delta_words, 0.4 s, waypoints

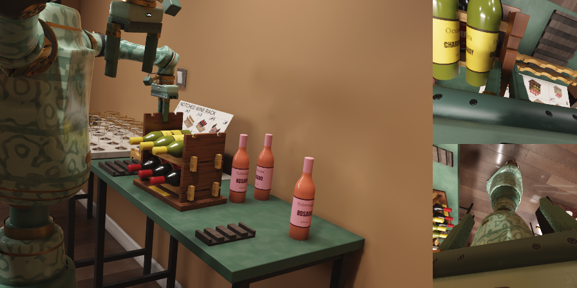R -164 44 872, -10 99 12, -41 7 -91, 110. L -171 244 1582, 1 100 1, -63 0 77, 14. Base. Camera 495, 2 20 98, 100 -9 0

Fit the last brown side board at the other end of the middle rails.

R right 0 L down 10 tipnear 1 close 14 B500500500
